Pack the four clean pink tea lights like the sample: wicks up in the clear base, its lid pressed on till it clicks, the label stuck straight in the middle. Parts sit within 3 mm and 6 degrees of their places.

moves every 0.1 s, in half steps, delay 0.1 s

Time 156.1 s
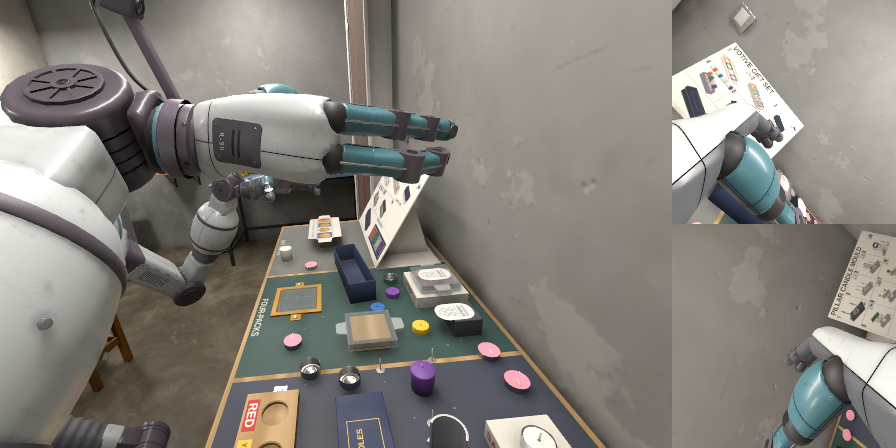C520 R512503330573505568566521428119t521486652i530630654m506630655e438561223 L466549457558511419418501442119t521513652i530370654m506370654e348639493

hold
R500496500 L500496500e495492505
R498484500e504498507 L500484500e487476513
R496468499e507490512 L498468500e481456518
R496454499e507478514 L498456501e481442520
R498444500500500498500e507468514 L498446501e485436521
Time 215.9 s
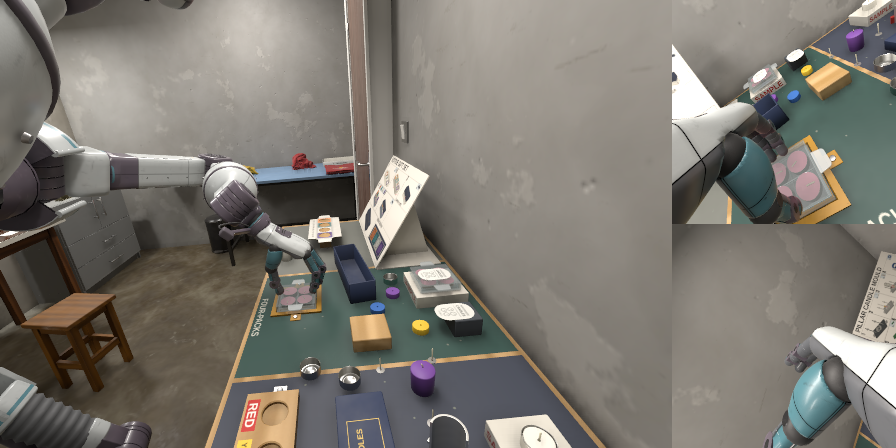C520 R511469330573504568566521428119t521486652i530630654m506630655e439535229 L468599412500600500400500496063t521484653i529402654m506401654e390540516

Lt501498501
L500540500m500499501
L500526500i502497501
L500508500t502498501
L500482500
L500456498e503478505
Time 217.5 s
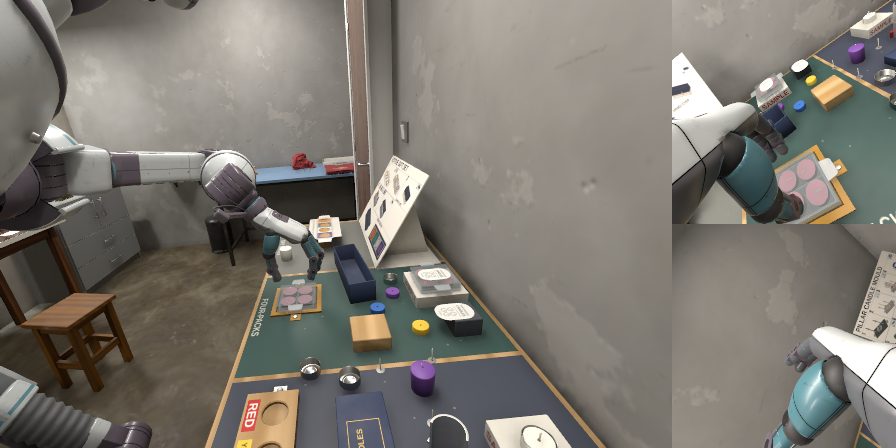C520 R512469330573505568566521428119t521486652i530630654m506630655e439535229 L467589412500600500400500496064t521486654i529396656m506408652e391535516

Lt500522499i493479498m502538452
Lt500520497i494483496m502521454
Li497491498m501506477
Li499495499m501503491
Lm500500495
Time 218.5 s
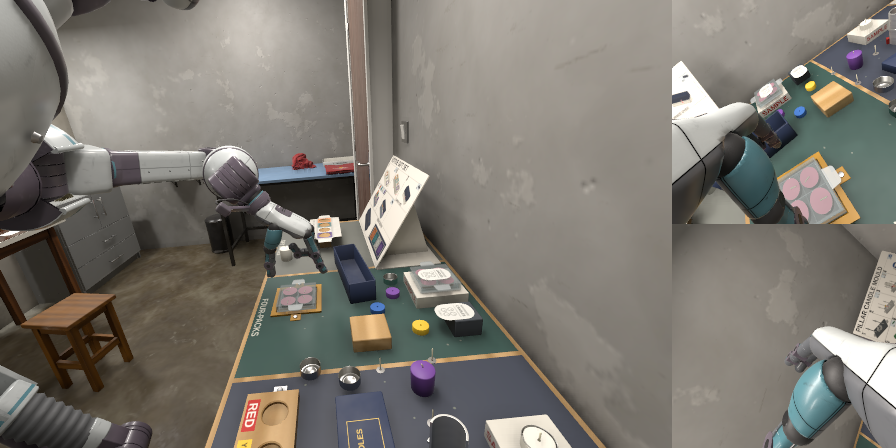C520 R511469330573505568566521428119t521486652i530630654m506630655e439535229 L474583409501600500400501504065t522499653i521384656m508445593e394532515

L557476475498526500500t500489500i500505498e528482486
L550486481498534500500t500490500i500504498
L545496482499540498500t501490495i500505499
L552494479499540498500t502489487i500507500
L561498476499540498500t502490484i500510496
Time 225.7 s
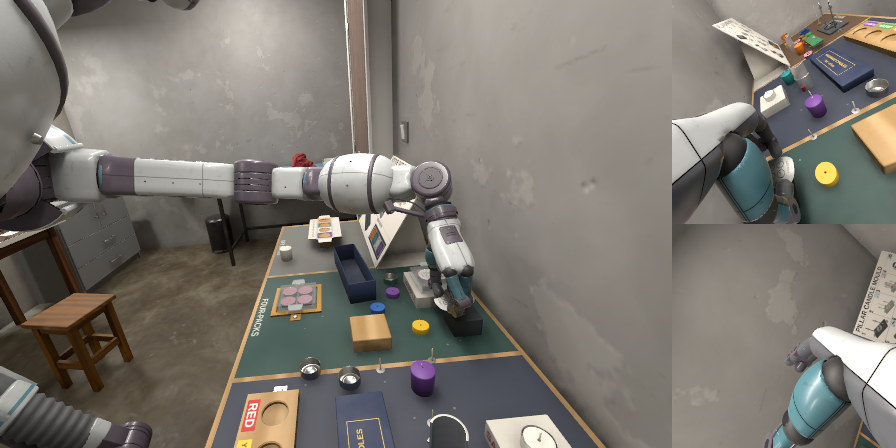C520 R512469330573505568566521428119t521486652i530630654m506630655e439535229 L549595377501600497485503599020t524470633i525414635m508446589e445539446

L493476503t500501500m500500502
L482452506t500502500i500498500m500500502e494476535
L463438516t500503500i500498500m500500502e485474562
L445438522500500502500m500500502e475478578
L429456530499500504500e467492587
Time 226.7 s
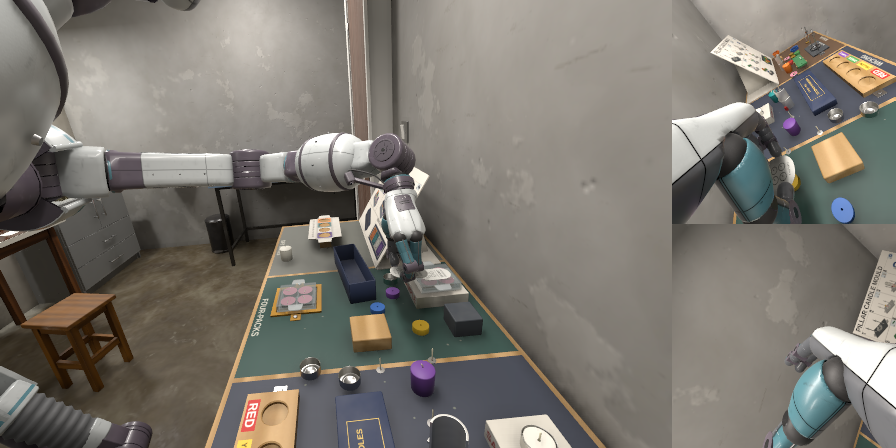C520 R512469330573505568566521428119t521486652i530630654m506630655e439535229 L523580388497600497485503599024t524473633i525411635m508446593e430535479

L414502535499502506500t500501501
L414502535499502506500e447504566
L414502535499500506500e445500565
L414502535501500506500i500500501e445504559
L414502535499500506500i500501500e443504556
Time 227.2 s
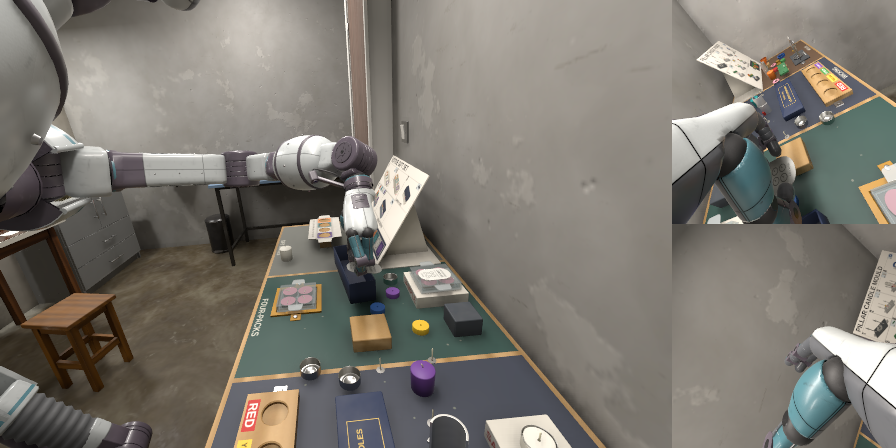C520 R512469330573505568566521428119t521486652i530630654m506630655e439535229 L501580397494600497485503599025t524473634i525410635m508446593e416536497

L416502535499502506500e440500556
L416508535499502506500t501500500
L418510534498500508500
L418524532500500508500
L423538531t500499499
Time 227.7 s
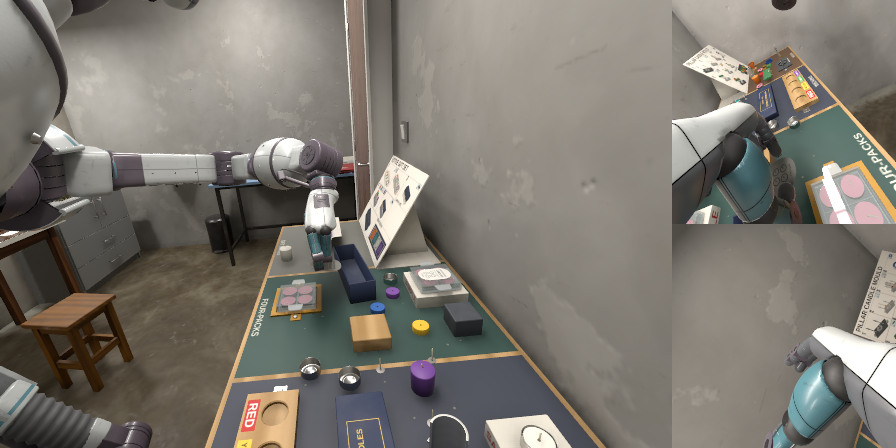C520 R512469330573505568566521428119t521486652i530630654m506630655e439535229 L477582407490599496485502599025t525474634i525410635m508446593e400538510

L432552527e443516534
L441562525499500504500e448518527
L457560518e460514519
L472550512499500504500
L486528505
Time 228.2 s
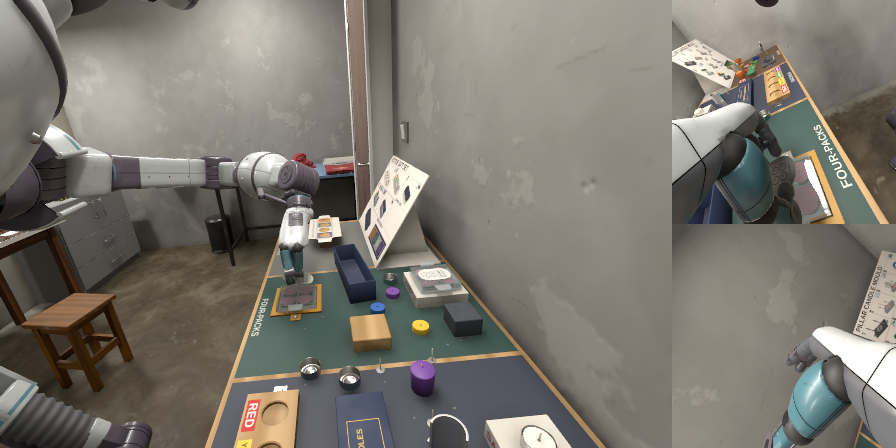C520 R512469331573505568566521428119t521486652i530630654m506630655e439535229 L464595412488599496485502599024t525473633i525411635m508446593e388542517

hold
L500500500t499500500
hold
hold
L500506500499500496500
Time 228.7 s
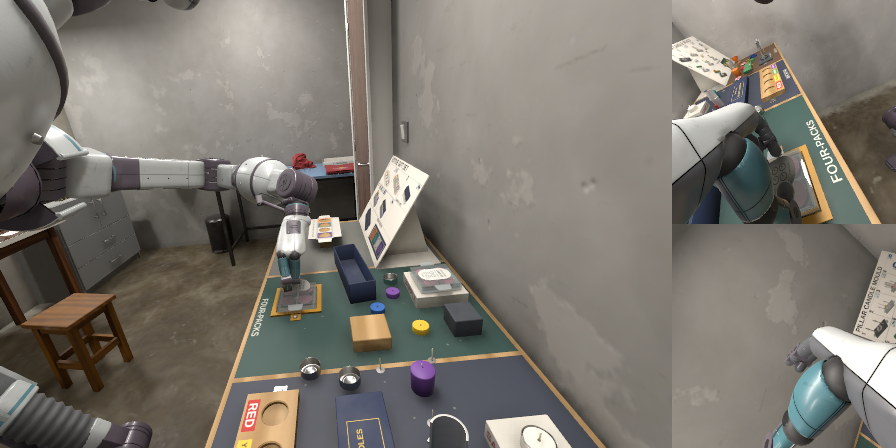C520 R512469330573505568566521428119t521486652i530630654m506630655e439535229 L463597413487599496485502599024t524473633i525411635m508446593e387542517

L500518498496500489500
L500524498496498483500
L499524498496498483500
L498516500497498487500
L500510500
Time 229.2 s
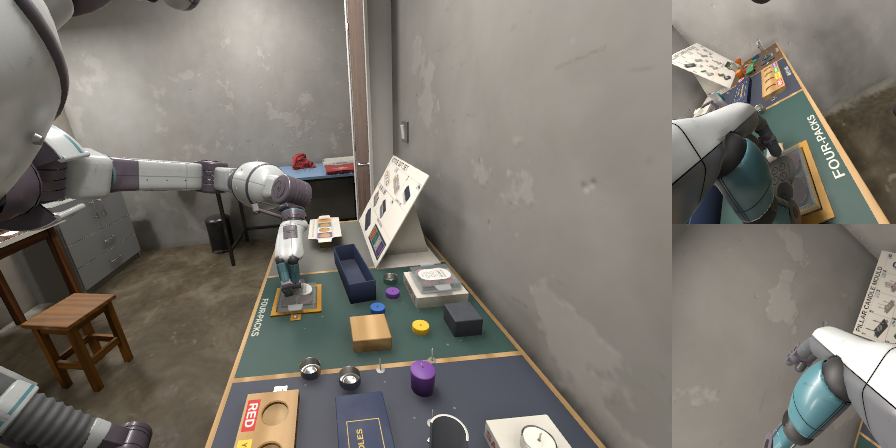C520 R512469330573505568566521428119t521486652i530630654m506630655e439535229 L463602412499600493485507599024t524473633i525411635m508446593e382545519

Lt500501501
hold
hold
Lt501500500
hold
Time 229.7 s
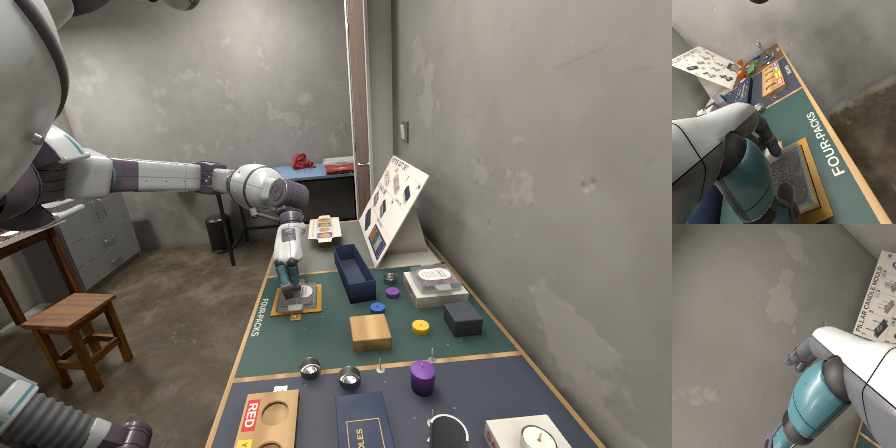C520 R512469330573505568566521428119t521486652i530630654m506630655e439535229 L463602412499600493485507599025t524473634i525411635m508446593e382545519

L499500498496498501500
L499502498493498503500
L498506500495498503500
L500506500
L500504500t500500499
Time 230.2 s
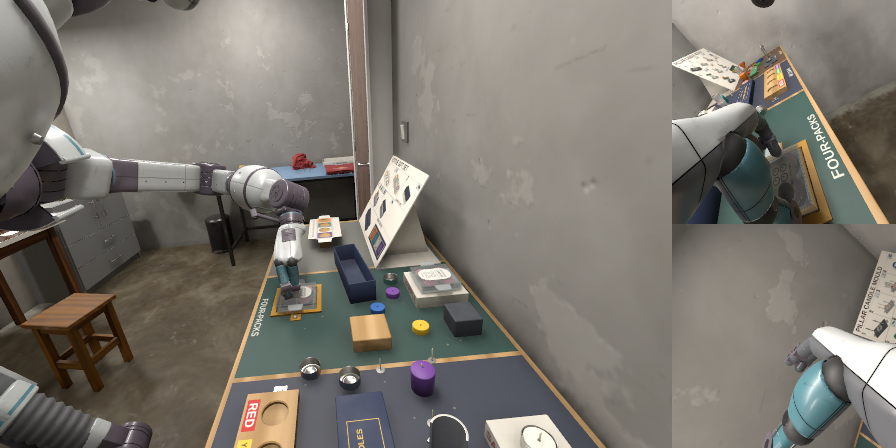C520 R512469330573505568566521428119t521486652i530630654m506630655e439535229 L463603411498599490483510598025t525473634i525411635m508446593e381546519

L500502500
hold
hold
Lt499502500i500498500
Lt499504501i499497501
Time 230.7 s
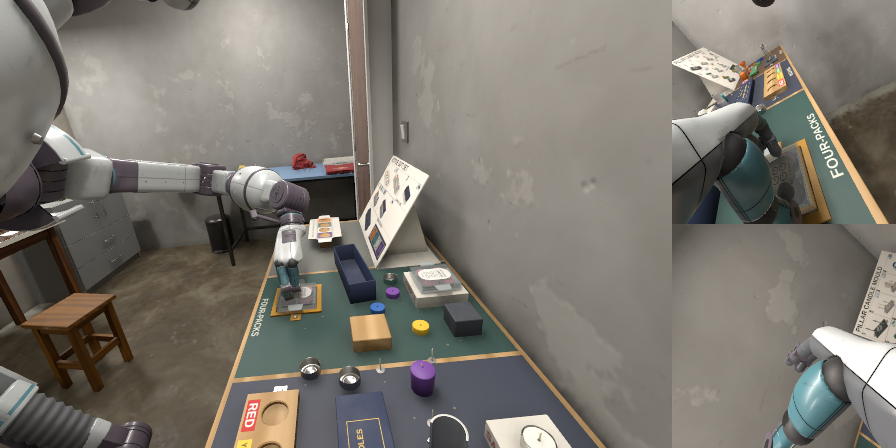C520 R512469330573505568566521428119t521486652i530630654m506630655e439535229 L463603411498599490483510598025t524473633i525410635m508446593e381546519

Lt499505502
hold
Lt500503501i500499500
Lt500501500
hold
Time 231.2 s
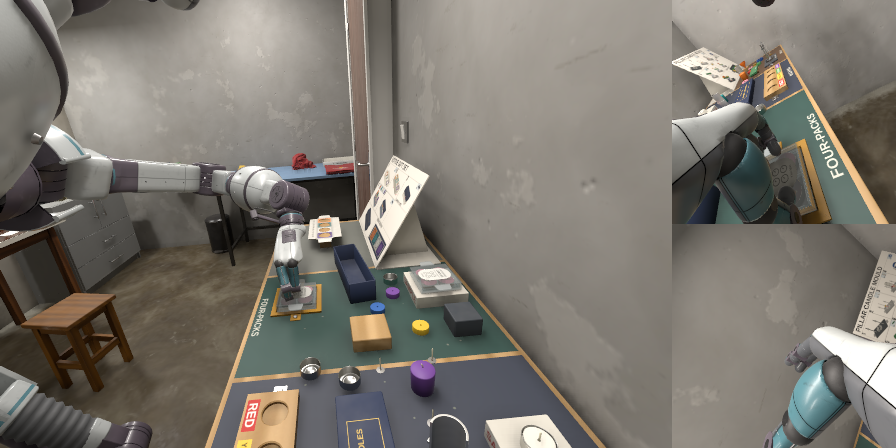C520 R512469330573505568566521428119t521486652i530630654m506630655e439535229 L463603412498599490483510598031t524478634i524407636m508446593e381546519

L500496500500500498500t500499500
L500490500501502494500
L500488500504506484500
L500492498508510475500
L500498498510510467500e486488509
L500498498510512465500
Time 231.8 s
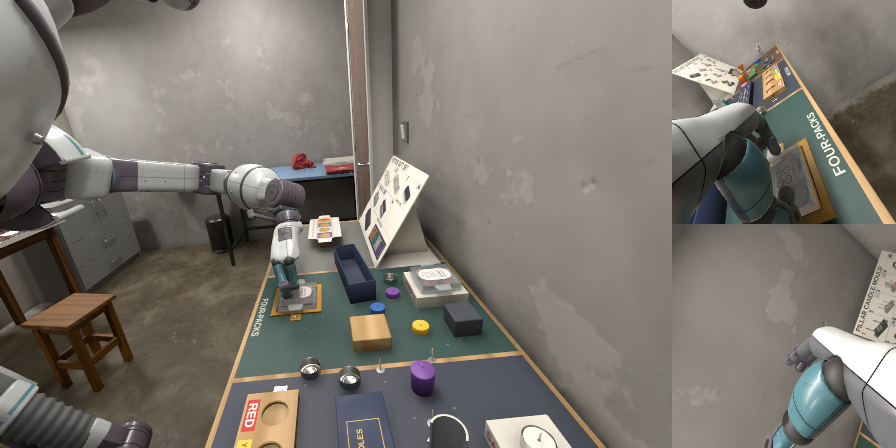C520 R512469330573505568566521428119t521486652i530630654m506630655e439535229 L464602412510599493489508599030t524477634i524407636m508446593e379545520

L500498498509510471500
L500498500507508479500
L502500500505504489500
hold
hold
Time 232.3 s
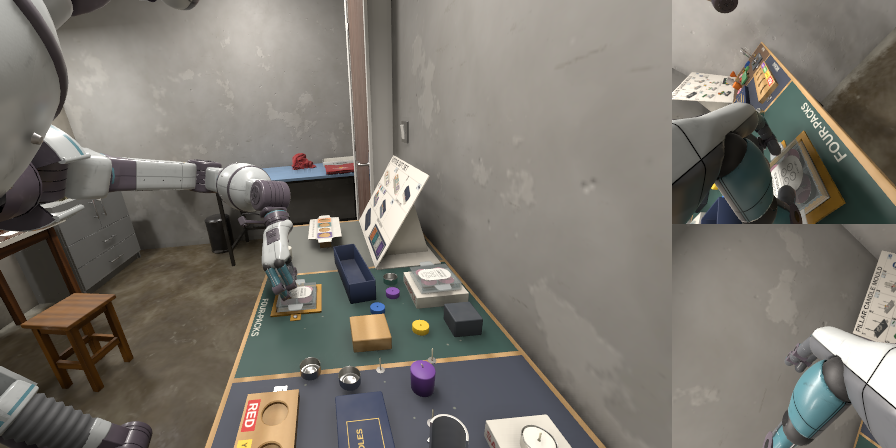C520 R512469330573505568566521428119t521486652i530630654m506630655e439535229 L465601412529596498497503600030t524477634i524407636m508446593e376544522

hold
L506500499t500497499i500503499
L514500501t500495499i500505499
L520500501
L520502501i500505500
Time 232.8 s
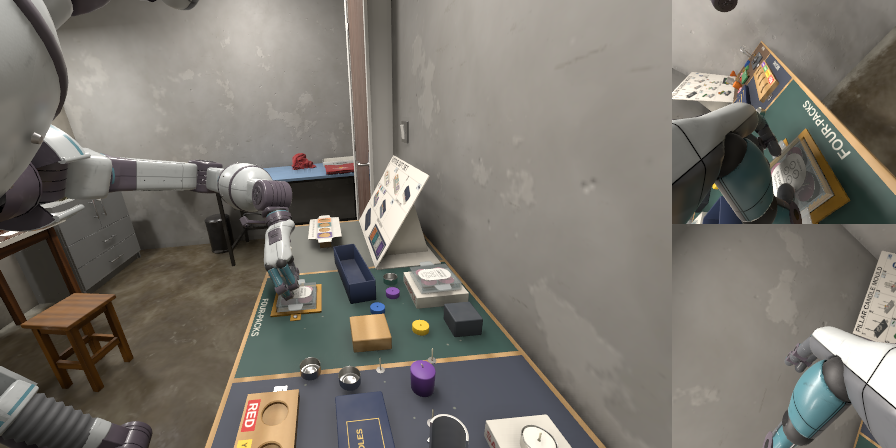C520 R512469330573505568566521428119t521486652i530630654m506630655e439535229 L467601412529596498497503600024t524473633i525411635m508446593e378544521

L520502501t500496500i500505500
L518500500499500498500
L518502500i500502500
L516504502t500498500i500501500
L512510501t500501499i500502499
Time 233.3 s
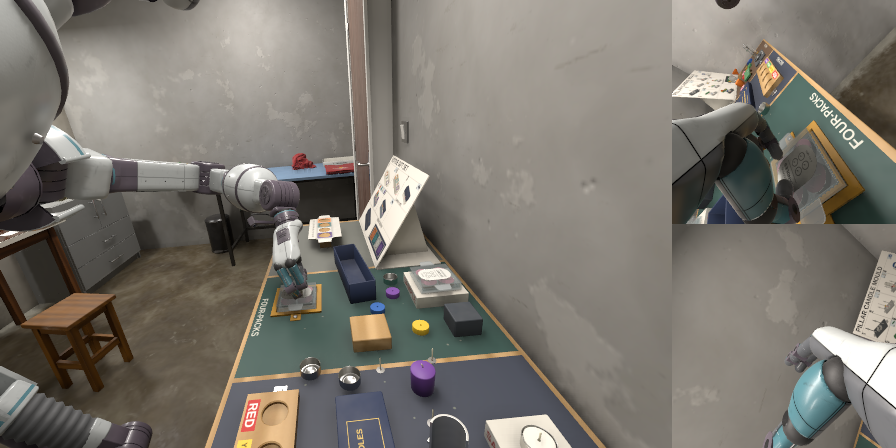C520 R512469330573505568566521428119t521486652i530630654m506630655e439535229 L472602412530595497497504600018t524469633i525416635m508446593e380546519

L506512501t501498498i501505498m500500497
L496514501t500499500i500501500m500499500
L488510499t500498500i500501500m500500499
L480506499t500500501i500497501m500500502
L471504499
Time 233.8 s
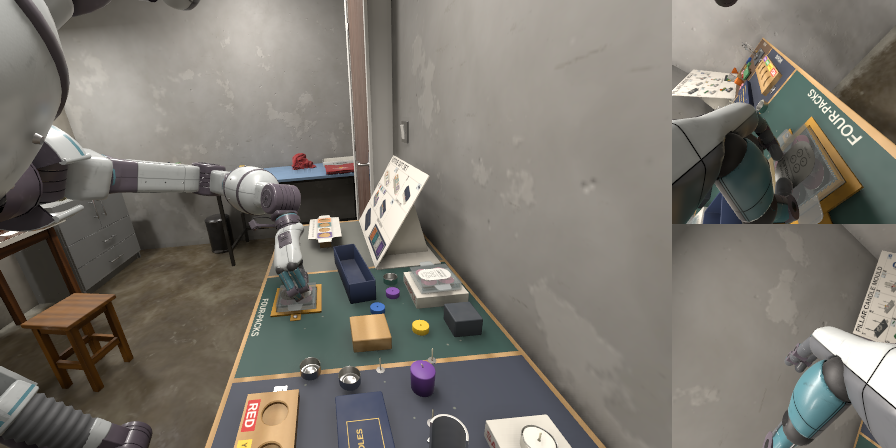C520 R512469330573505568566521428119t521486652i530630654m506630655e439535229 L471604412530595497497504600015t524467632i526418634m508446592e379546520

L467504498e481492510
L467506498i499498501
L469506499t501501501
L471506499i499498502
L480506497
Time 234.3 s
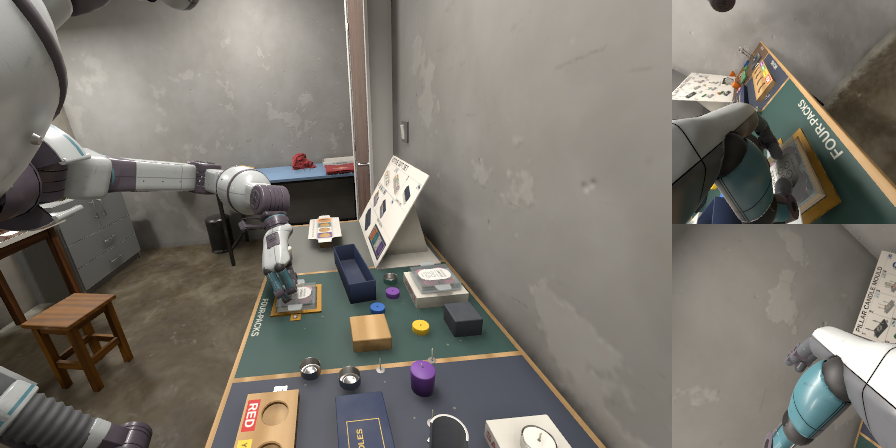C520 R512469330573505568566521428119t521486652i530630654m506630655e439535229 L463604411530595497497504600016t524467633i525416635m508446593e374545522

Lt501501501
L498506500
Li500500501
L500502502t501503501i499498501
L499480504t501507502i499493501
L498450508500498500500t501512501i498489500
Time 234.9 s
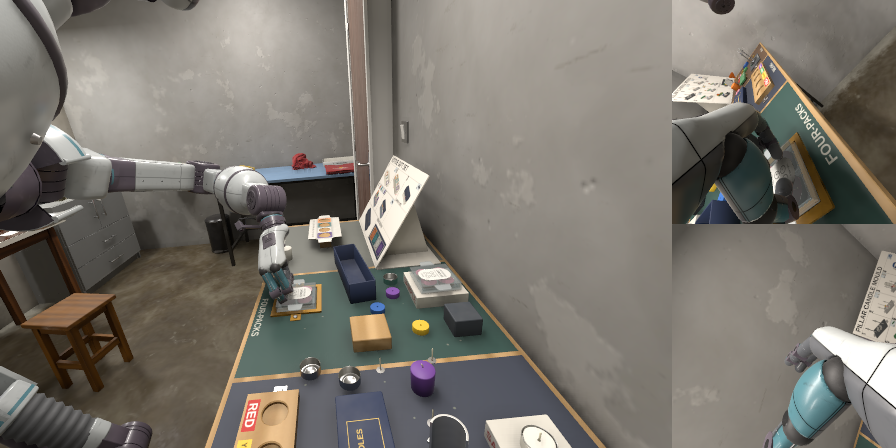C520 R512469330573505568566521428119t521486652i530630654m506630655e439535229 L462603411530595497497504600018t524468633i525415636m508446593e374545523

L496416518t499512506i498489505e489460514
L493402531502496500500t496510510i498492509e481450518
L490402551502496500500t496509515i497492515e464452522
L483418572502494500500t498505512i499498511e443456525
L480440592500494498500e422462527
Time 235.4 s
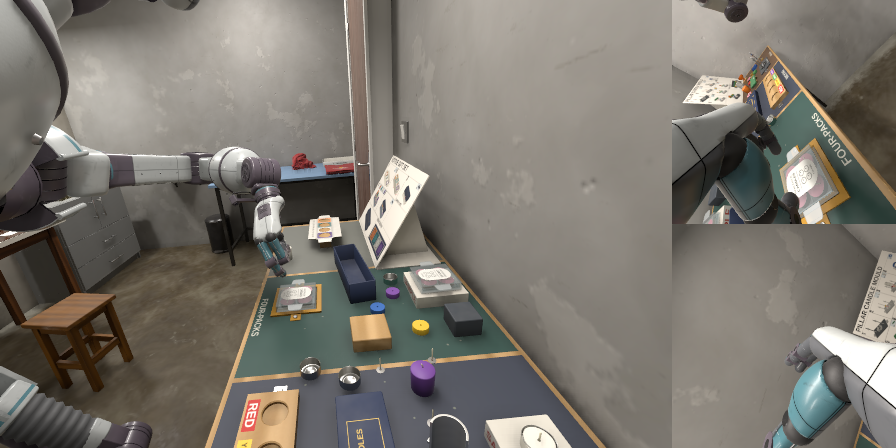C520 R512469330573505568566521428119t521486652i530630654m506630655e439535229 L461582420530595499494503600043t521485647i521398649m508446593e366534527

L478458602502492499500t500501502i500499502e412466526
L478468608502492499500t500502501e411466522
L478472608502492499500t501500500
L478474608502492499500t500501500
L477472607502492500500
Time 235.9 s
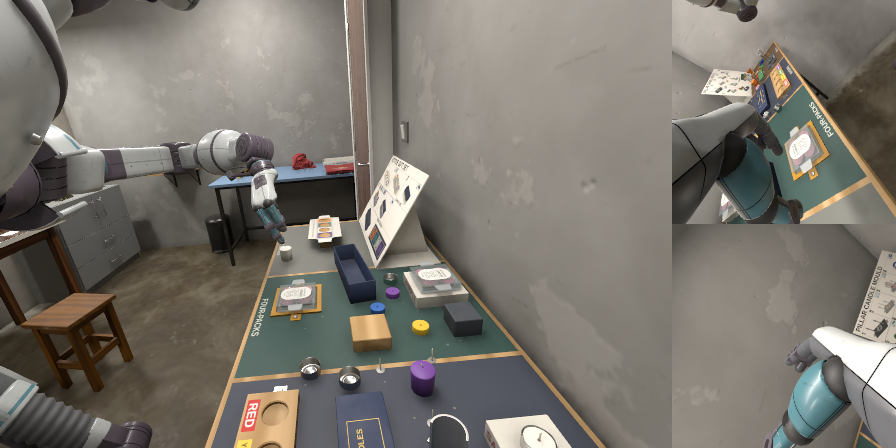C520 R512469330573505568566521428119t521486652i530630654m506630655e439535229 L455572446532595503487502599045t522487652i521397653m508446593e343525533

L476472609502492500500
L477474607502492499500
L478474608502494499500
L478476602502494500500
L484478585502494500500
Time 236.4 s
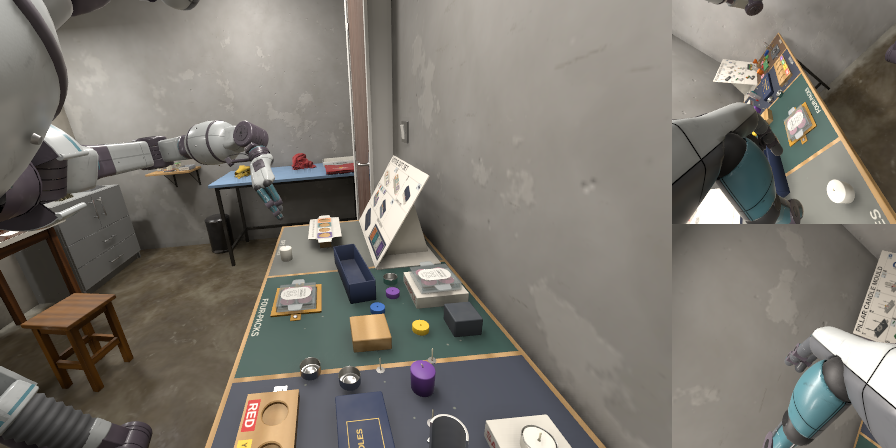C520 R512469330573505568566521428119t521486652i530630654m506630655e439535229 L450565475533594506481501598046t521488652i521397653m508446593e324519534

L488486561
L495492532502498500500
hold
L500500500
hold
